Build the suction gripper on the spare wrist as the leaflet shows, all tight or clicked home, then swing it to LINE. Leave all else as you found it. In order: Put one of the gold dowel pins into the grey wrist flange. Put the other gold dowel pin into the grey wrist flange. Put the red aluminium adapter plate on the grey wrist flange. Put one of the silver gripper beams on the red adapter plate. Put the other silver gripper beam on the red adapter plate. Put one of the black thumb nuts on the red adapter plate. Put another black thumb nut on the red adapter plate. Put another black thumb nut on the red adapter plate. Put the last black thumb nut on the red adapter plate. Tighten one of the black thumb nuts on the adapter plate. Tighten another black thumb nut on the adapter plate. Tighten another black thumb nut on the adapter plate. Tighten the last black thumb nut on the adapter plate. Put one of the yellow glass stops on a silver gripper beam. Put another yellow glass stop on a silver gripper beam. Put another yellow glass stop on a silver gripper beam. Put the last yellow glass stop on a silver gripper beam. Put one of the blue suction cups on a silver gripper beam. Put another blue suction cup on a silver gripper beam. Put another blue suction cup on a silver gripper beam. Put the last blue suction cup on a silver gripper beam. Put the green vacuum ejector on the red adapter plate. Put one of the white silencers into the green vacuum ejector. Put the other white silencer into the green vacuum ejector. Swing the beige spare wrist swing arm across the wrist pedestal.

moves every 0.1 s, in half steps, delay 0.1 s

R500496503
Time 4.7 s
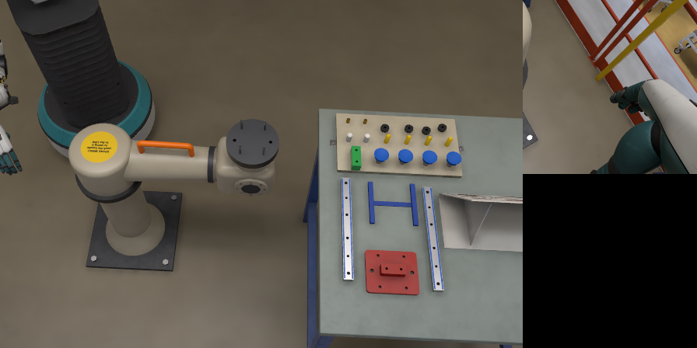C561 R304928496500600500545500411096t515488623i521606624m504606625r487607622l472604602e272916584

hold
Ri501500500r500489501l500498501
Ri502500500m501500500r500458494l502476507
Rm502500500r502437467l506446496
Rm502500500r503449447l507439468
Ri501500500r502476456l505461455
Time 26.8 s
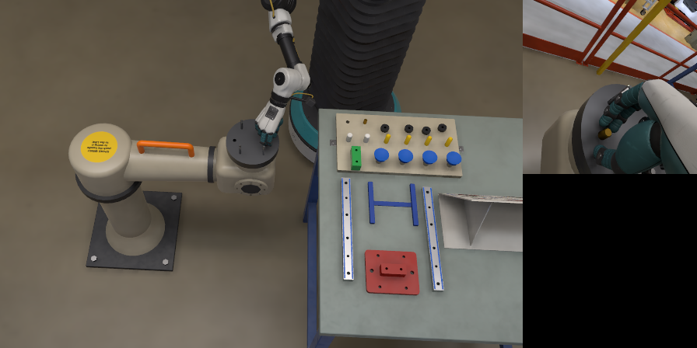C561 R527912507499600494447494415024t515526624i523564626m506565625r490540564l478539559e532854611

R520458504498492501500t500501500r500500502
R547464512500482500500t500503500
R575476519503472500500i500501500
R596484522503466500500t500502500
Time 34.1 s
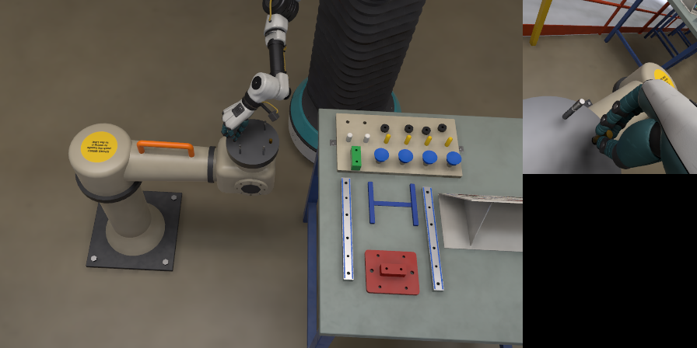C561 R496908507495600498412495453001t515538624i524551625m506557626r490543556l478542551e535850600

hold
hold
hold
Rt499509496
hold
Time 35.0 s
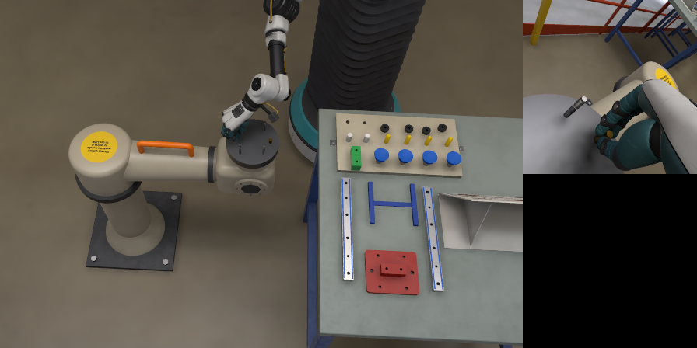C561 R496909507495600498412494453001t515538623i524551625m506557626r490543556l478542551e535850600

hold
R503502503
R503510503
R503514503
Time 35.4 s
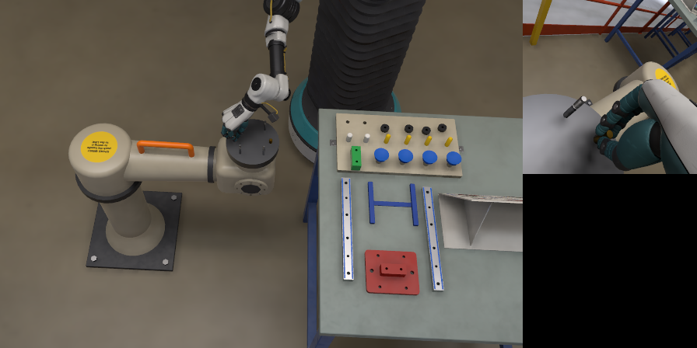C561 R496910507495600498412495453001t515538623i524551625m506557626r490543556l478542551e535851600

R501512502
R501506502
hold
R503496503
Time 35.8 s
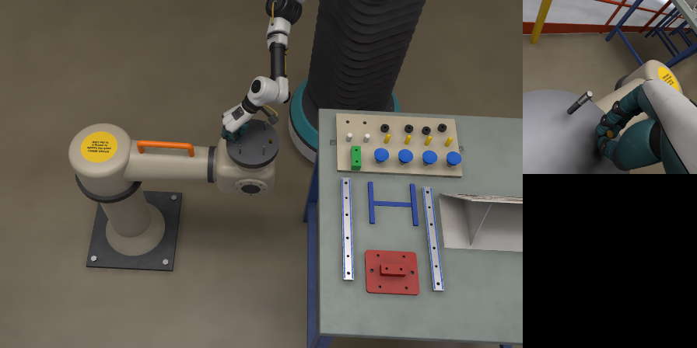C561 R496912507495600498412495453001t515538623i524551625m506557626r490543556l478542551e537852600

hold
hold
Rt500504499i500498499m500496498
Rt500499500i500499500m500499500
Rt500498500i500502500m500502500
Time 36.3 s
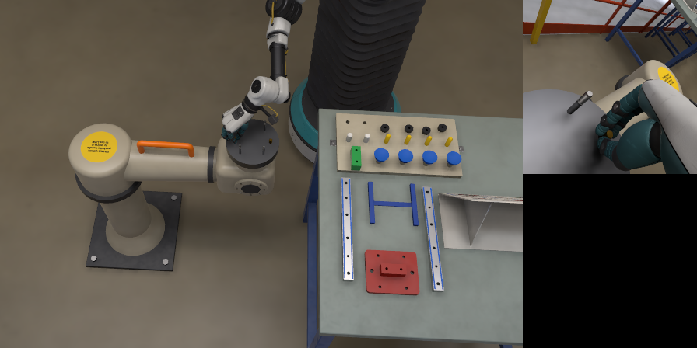C561 R496912507495600498412495453001t515537624i524551625m506557626r490543556l478542551e537852600

Rt500496500i500505500m500504500
Rt500492500i500513500m500508499r500499502l500499501
Rt500493500i500514500m500507499r500497503l501497503
Rt500497501m500504500r500498506l500499504
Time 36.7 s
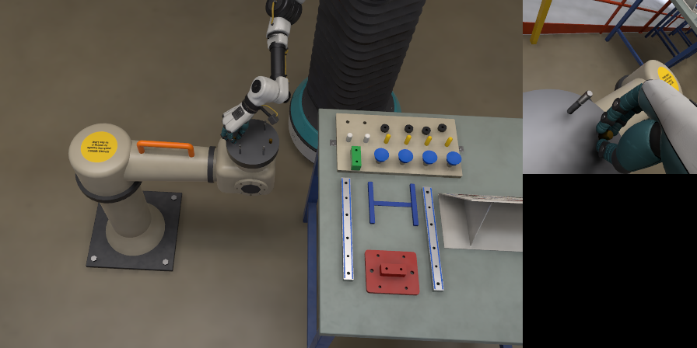C561 R496912507495600498412495453014t515531624i524559625m506563625r490542557l478541551e537852600

R501496502t500499501i500503500m501500500r500499504l500499503
Rl500500506
Rr500500502
Rt501500500i500499500
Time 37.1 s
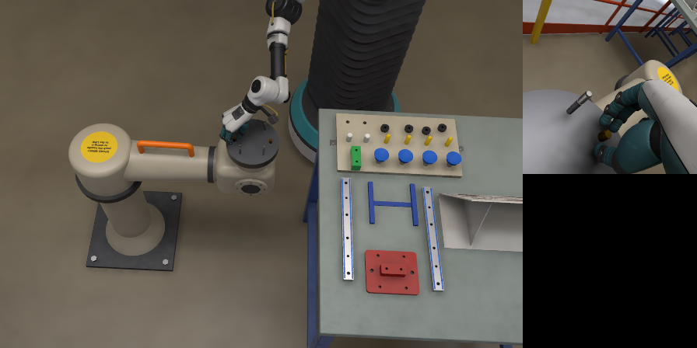C561 R496912507495600498412495453021t515529625i524565625m507565625r490541562l478539557e537852600

Rr500500502
R503484500r500500502
R504464499498498501500r500500502
R512446487498494501500t500499500i500501500m500501500r500500502
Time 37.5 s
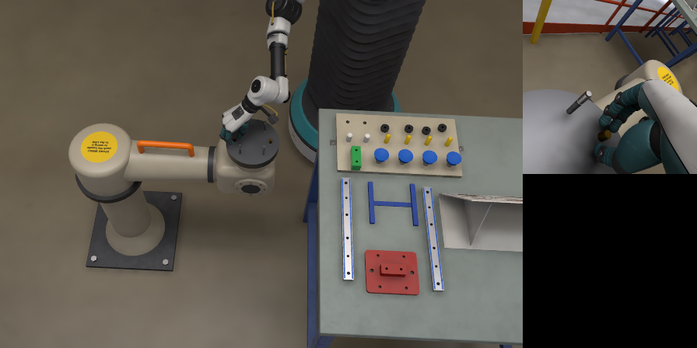C561 R496911507495600498412495453020t515529625i524564625m507564625r490540564l478540559e535851600

R525438465500486500500
R541436440502480499500t500497500i500503500m500503500l501499500
R553432421502474499500
R562430413502472499500t500496500i500504500m500504500
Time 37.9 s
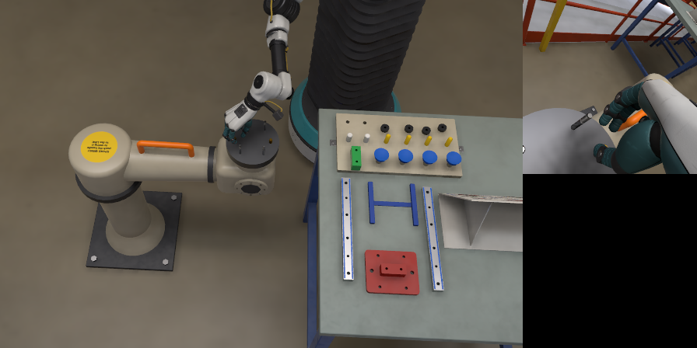C561 R501899499496600497417495444024t515527625i524566625m507566625r490540566l479539559e538849593

R567426410502468499500
R575424413502466499500t500495500i500505500m500505500
R585422418502466499500i500503500
R591422428502466499500t500495500i500504500m500504500
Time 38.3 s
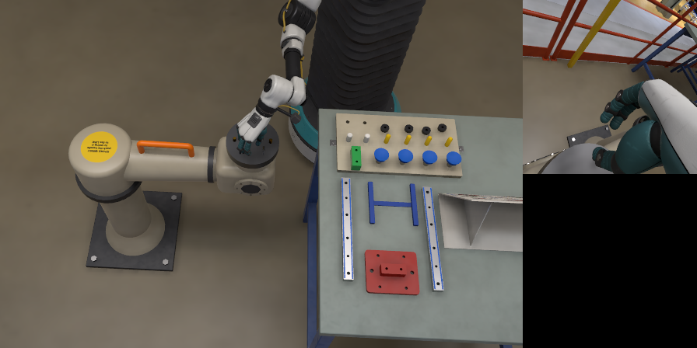C561 R515886481498600498432497427033t515523625i524571625m507571625r490540566l479539559e552844578

R595422435502466499500t500497500i500503500
R599422443502466499500t500496500i500504500m500504500
R603424447502468499500
R607422452502468499500t500496500i500504500m500504500
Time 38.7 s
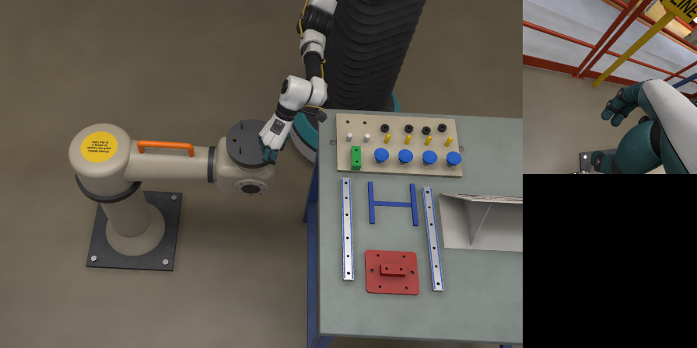C561 R534871467499600499451499413042t515519625i524575625m507575625r490540566l479539559e565835566

R608424456502468499500
R592434465500472500500t500497500i500503500m500503500
R564454479499482498500
R529476493500490500500
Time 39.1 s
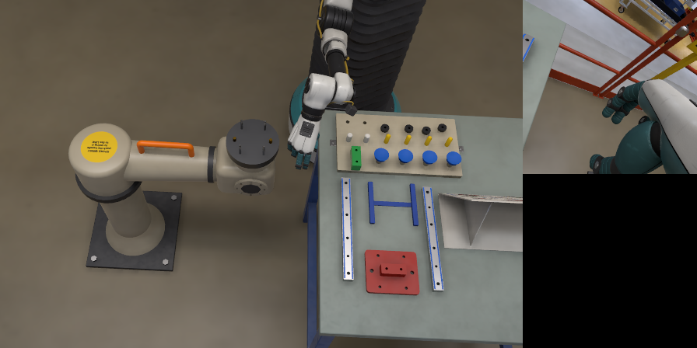C561 R554858458500600500469500405049t515515625i524579625m507579625r490540566l479539559e576824559

R510490502
hold
hold
hold
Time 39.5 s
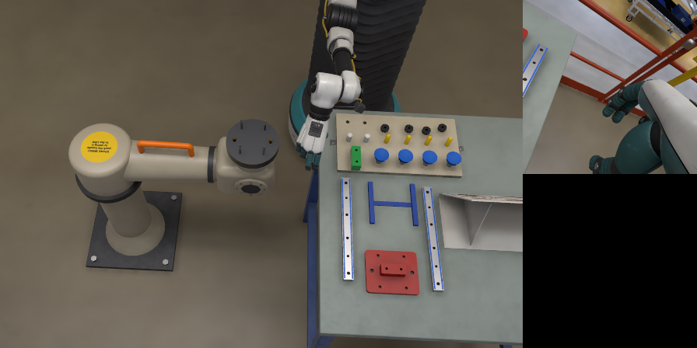C561 R556856458500600500472500404050t515514625i524579625m507580625r490540566l479539559e577823559

hold
R501496504
B502500501
B507498505
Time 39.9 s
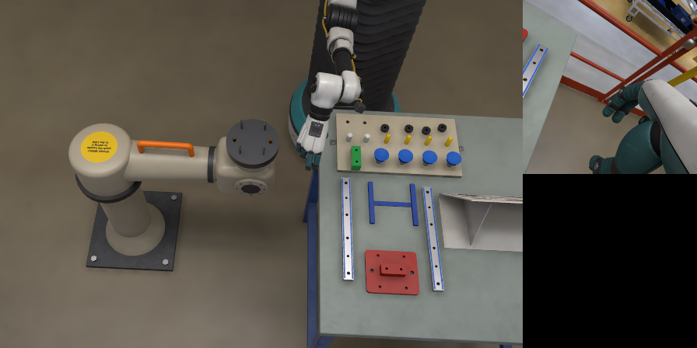C561 R556856457500600500472500404050t515514625i524579625m507580625r490540566l479539559e577823558

B514495509
B522493514
B529491519
B534490523
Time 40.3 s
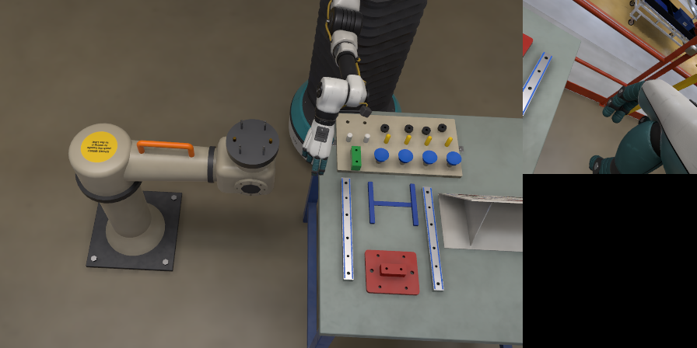C561 R563856449500600500475500403050t515514625i524579625m507580625r490540566l479539559e582823547

B538489525
B542487528
B543487529
B544487529
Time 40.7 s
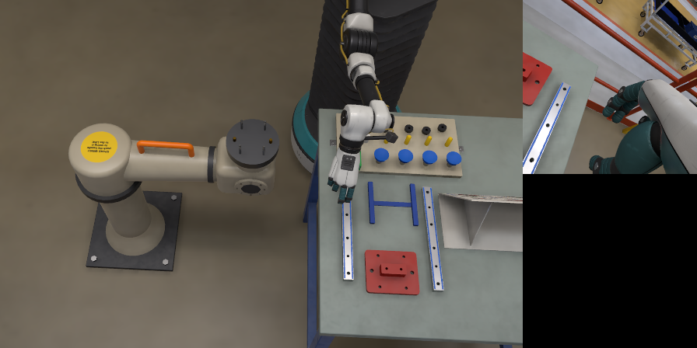C561 R582856426500600500483500401050t515514625i524579625m507580625r490540566l479539559e594823526

B543487529
B541488527
B536489524
B532490521
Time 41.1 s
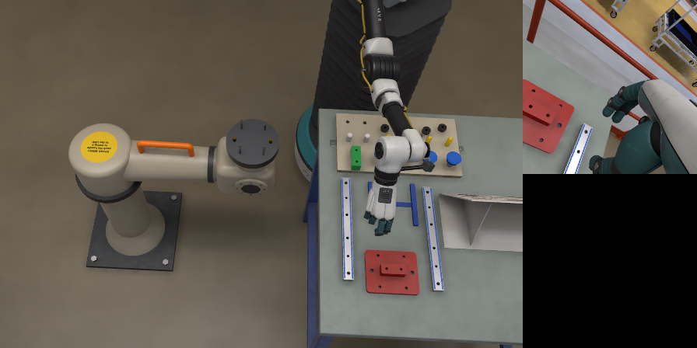C561 R604857403500600500491500400050t515514625i524579625m507580625r490540566l479539559e607824505

B526492518
B519494513
B511496508
hold
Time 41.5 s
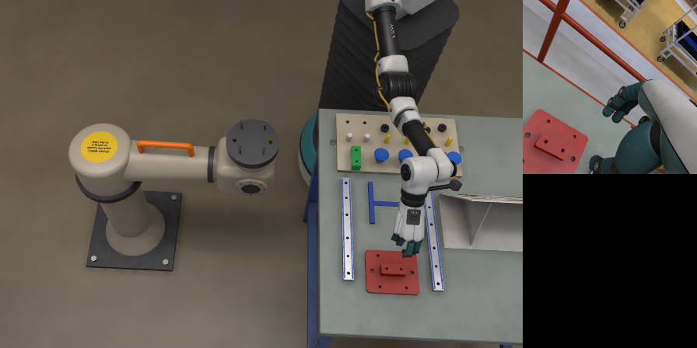C561 R618857392499600500496500400050t515514625i524579625m507580625r490540566l479539559e614824496

hold
hold
hold
hold
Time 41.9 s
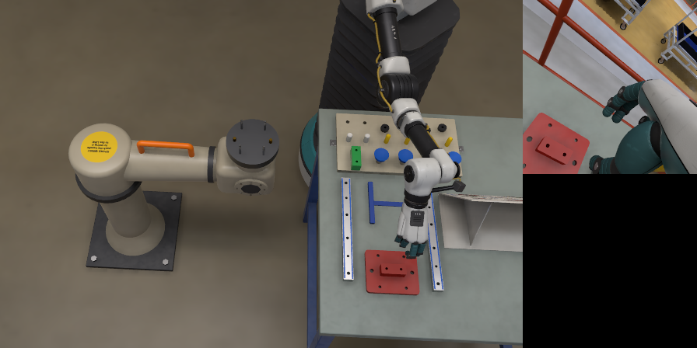C561 R618856393500600500496500400050t515514625i524579625m507580625r490540566l479539559e614824495

hold
hold
hold
hold
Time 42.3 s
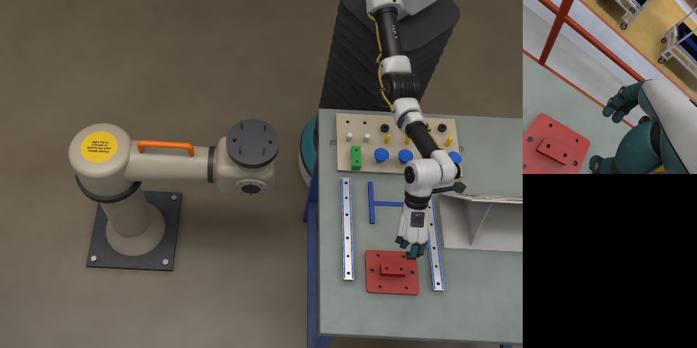C561 R618857392500600500496500400050t515514625i524579625m507580625r490540566l479539559e614823495

R500496506
R501504504e500500497
R501514504e500514497
R501528504e500530497
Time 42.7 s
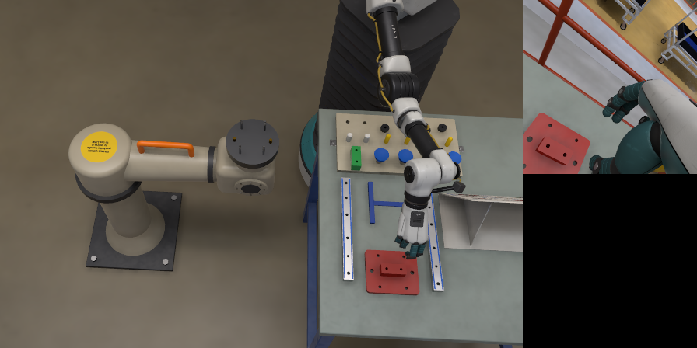C561 R618857392500600500496500400050t515514625i524579625m507580625r490540566l479539559e614825495

R500540506e500544497
R500548506e499550498
R500552506e499550498
R501542504500500500500e500544497
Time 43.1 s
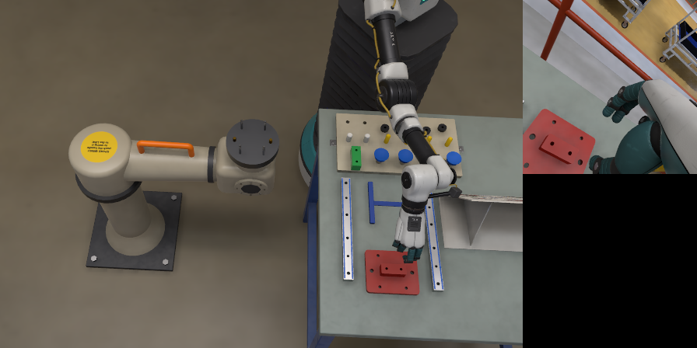C561 R618867392500600500496500400050t515514625i524579625m507580625r490540566l479539559e614835495

R501540504e499544496
R501536504e499546496
R500540506e499548496
R500536503e499546496
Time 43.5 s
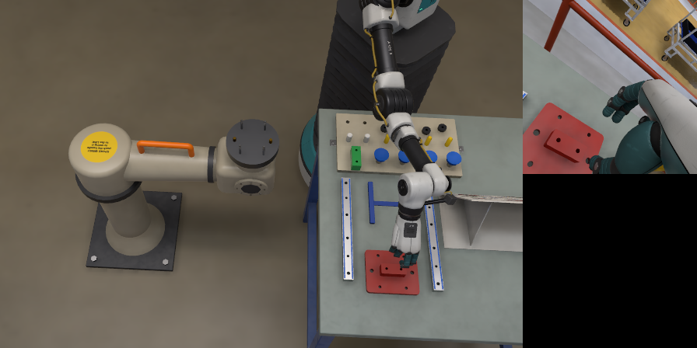C561 R618877392499600500496500400050t515514625i524579625m507580625r490540566l479539559e614845495

R501538504e499548496
R501540504e499550496
R500538506e498550494
R498536504e498550494
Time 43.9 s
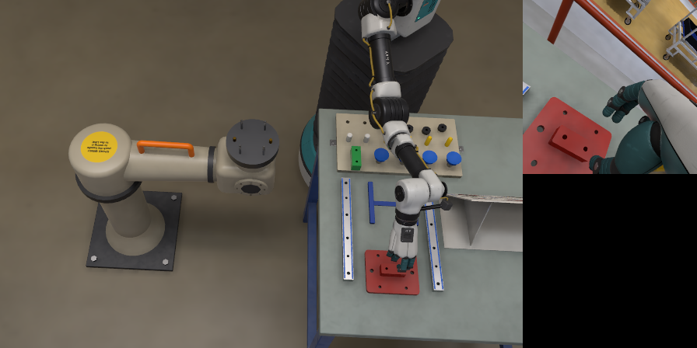C561 R618885392500600501496500400050t515514625i524579625m507580625r490540566l479539559e613856494

R501538504e498552494
R501540504e498552494
R501540504e498552494
R498538504e495552494
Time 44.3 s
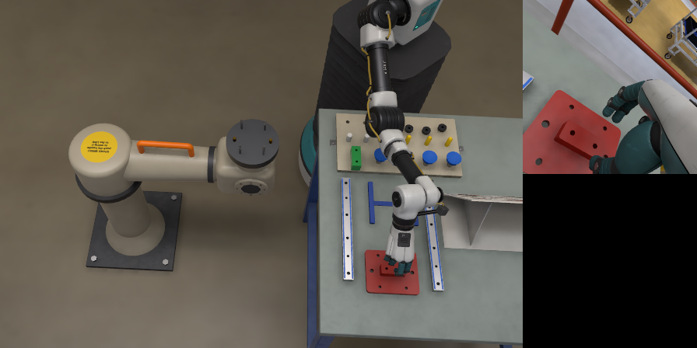C561 R618894392500600500496500400050t515514625i524579625m507580625r490540566l479539559e612867494

R498532504e496550493
R498522504e495548491
R501510504e499532493
hold
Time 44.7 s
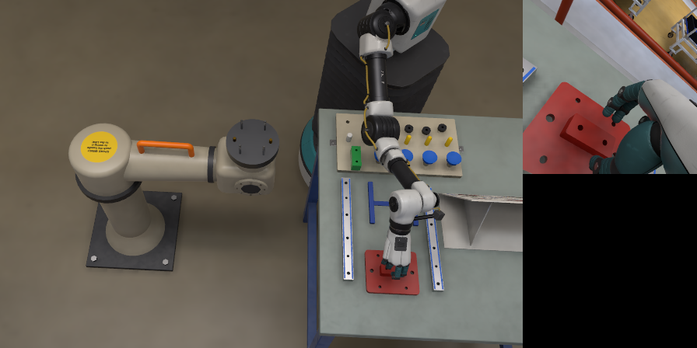C561 R618901392499600500496500400050t515514625i524579625m507580625r490540566l479539559e611878493

hold
hold
hold
hold
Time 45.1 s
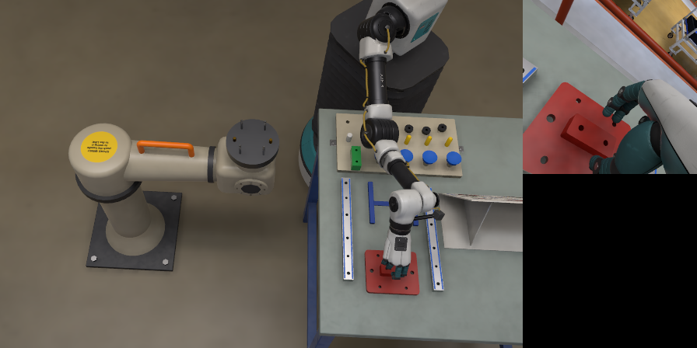C561 R618900392500600500496500400050t515514625i524579625m507580625r490540566l479539559e611877492

R504512499
R506522498499500498500
R506530498
R503532500
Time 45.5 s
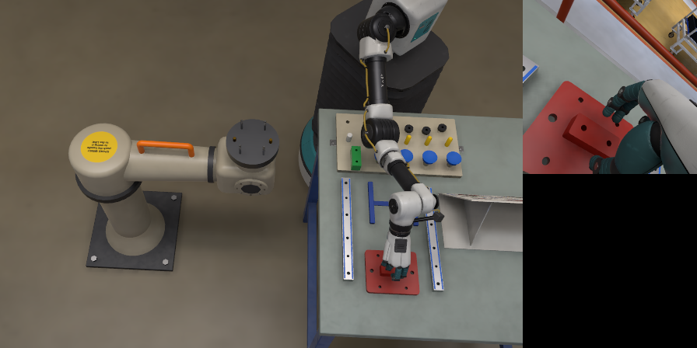C561 R619904391500600500496500400050t515514625i524579625m507580625r490540566l479539559e612878493

R501532502
R500530503t500502500
R500522503t501507499i499497500m499497499
R501514504t500503500i500497500m500497500
